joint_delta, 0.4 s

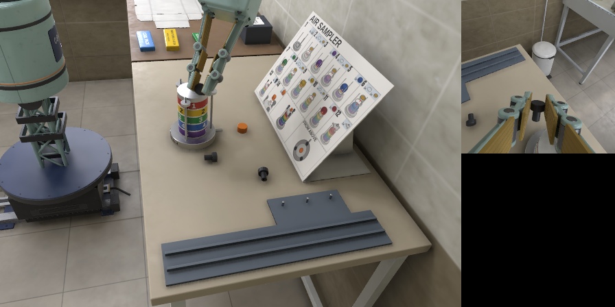R joints 35 46 96 -55 56 -48, 559 -656 209, -42 -53 -74, -79 62 0, 24. Torso joints 151. Base. Camera 430 -1359 632, 22 72 -66, 97 -23 7

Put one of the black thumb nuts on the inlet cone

R423547519360639642490 B500500500
